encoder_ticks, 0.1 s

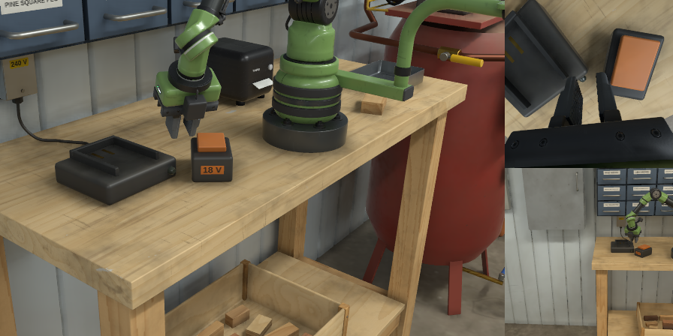R joints -3 53 91 -44 62 -57, 325 -47 1003, -20 -37 -91, -89 46 0, 21. Camera 1065 650 1377, -74 -54 -41, -60 80 3
2013,2651,3079,1549,2755,1403,21

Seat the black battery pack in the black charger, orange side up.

1976,2669,3079,1616,2789,1526,61
